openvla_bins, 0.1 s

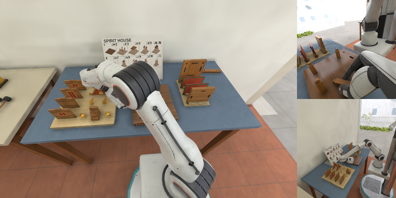R -70 -8 759, 52 14 84, 62 61 -49, 7, tips 22 41 176, 24 76 177, 9 63 96, -14 58 86, -30 57 77. Base. Head -4 51. Camera 615, 0 -63 -78

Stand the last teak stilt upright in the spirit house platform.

128 127 127 128 128 128 0 128 129 128 128 127 128 128 128 128 128 128 127 128 128 128 128 128 128 128 128
